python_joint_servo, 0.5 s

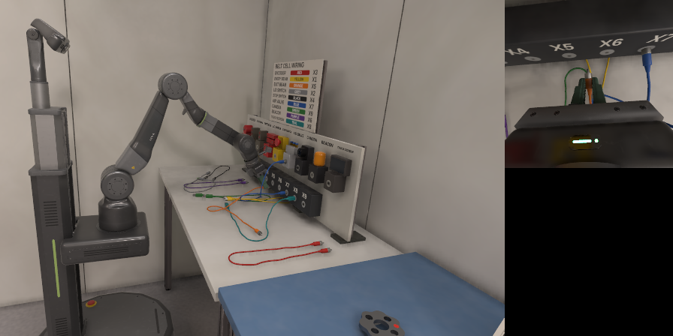R joints -4 36 83 -2 31 4, 678 -30 893, 50 1 -87, 3 -100 0, 12. Torso joints 347. Base. Camera 106 -1295 1328, 36 90 -25, 93 -35 7
arm.servo_j([-0.063, 0.627, 1.454, -0.038, 0.542, 0.065])
arm.gripper.move(0.012)
torso.move(0.347)
base.move(0.000, 0.000, 0.000)

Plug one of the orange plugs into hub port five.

arm.servo_j([-0.126, 0.627, 1.440, -0.090, 0.557, 0.164])
arm.gripper.move(0.000)
